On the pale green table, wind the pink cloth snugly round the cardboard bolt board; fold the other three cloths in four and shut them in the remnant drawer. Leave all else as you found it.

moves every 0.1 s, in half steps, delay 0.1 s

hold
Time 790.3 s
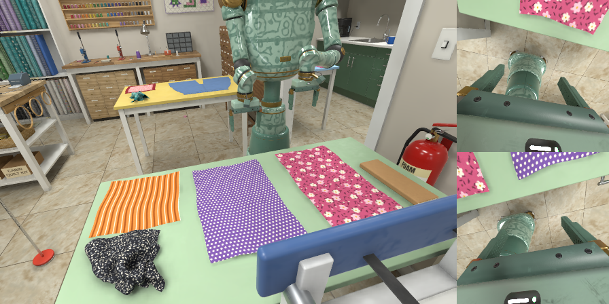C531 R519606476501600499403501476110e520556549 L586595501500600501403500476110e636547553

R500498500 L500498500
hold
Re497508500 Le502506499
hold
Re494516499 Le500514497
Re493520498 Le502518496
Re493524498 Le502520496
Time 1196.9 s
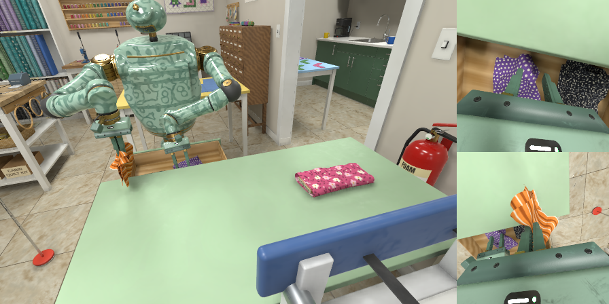C531 R404600422500600500403500476004e340562452 L446644458517594469403510476040e503566486

hold
L510510502493492504506
L520522502484484508500
L520528502481482508500
L513528500482484507500
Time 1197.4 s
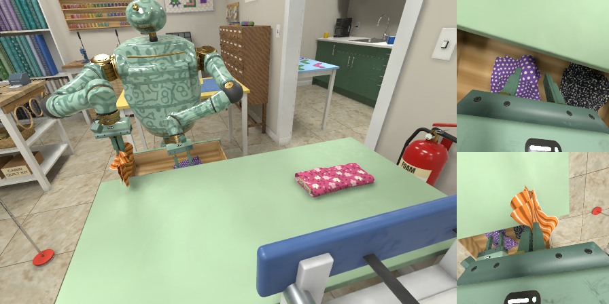C531 R404600422500600500403500476004e340562452 L449647458517592464405505468046e506568488

L506526498487488506500
L505526496491492505500
L503528495494494505500
L502526496495496504500
L500514497
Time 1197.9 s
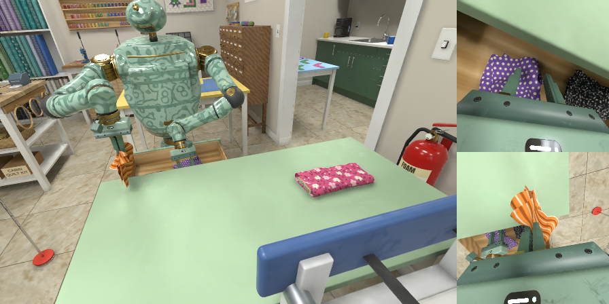C531 R404600422500600500403500476004e340562452 L450655457516589456409496459046e507576491

L500504500498500501500
hold
hold
hold
L498498501500500500474
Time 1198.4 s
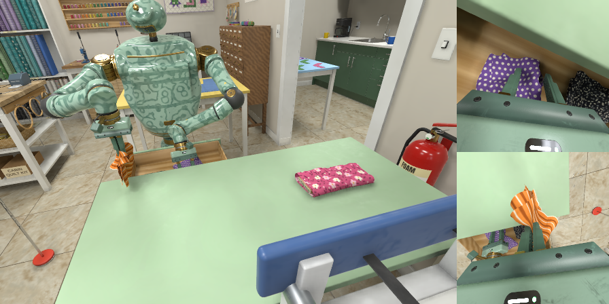C531 R404600422500600500403500476004e340562452 L450656457516588455409495459046e507577492

hold
hold
hold
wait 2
L500500500500500500493
hold
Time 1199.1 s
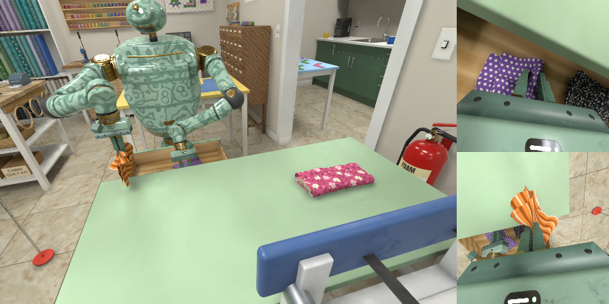C531 R404600422500600500403500476004e340562452 L450656457516588456409495459017e507577492

L501500502500500500495
hold
L500498500500500500497
hold
hold
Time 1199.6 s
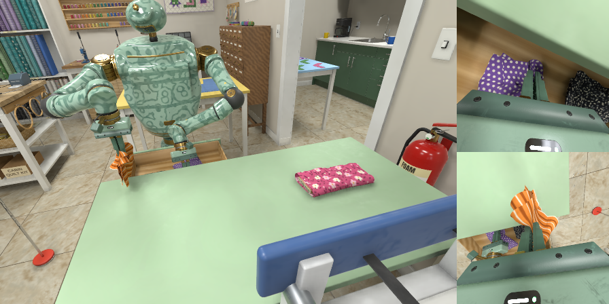C531 R404600422500600500403500476004e340562452 L450656457515588456409495459003e507577492

hold
L500500503500500500497
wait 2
L498484501499502498500
L497468503497506497500e505478491
L495462504499508498500
